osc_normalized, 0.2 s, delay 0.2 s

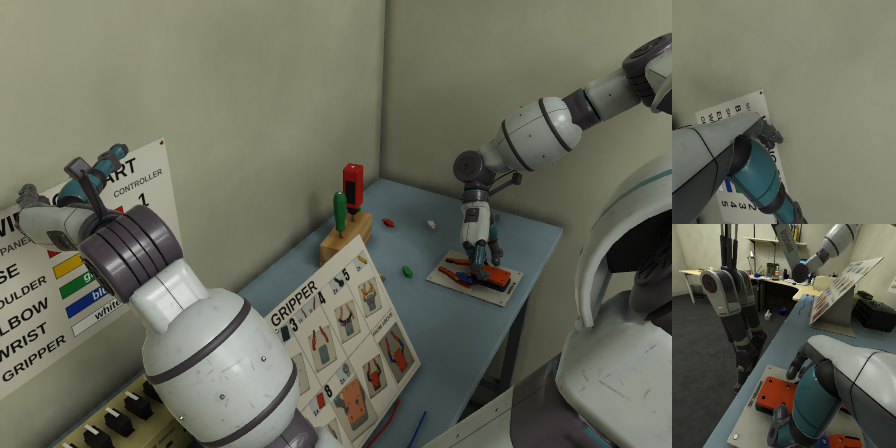R 374 -483 33, -41 2 -91, 0 100 2, 30, tips 25 23 134, 25 92 136, 8 56 79. L 781 247 497, 64 -77 9, -72 -55 43, 119, tips 21 14 152, 30 -130 154, 6 -130 154. Base. Camera 83 677 868, 45 -72 -52, -85 -53 0

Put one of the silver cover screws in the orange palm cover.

[0.000, 0.000, 0.060, 0.000, 0.000, 0.000, 0.44, 0.000, 0.000, 0.000, 0.000, 0.000, 0.000, 0.000, 0.006, 0.020, 0.000, 0.000, 0.000, 0.000, 0.000, 0.000, -1.00, 0.000, 0.000, 0.000, 0.000, 0.000, 0.000, 0.000, 0.000, 0.000, 0.000, 0.000, 0.000]
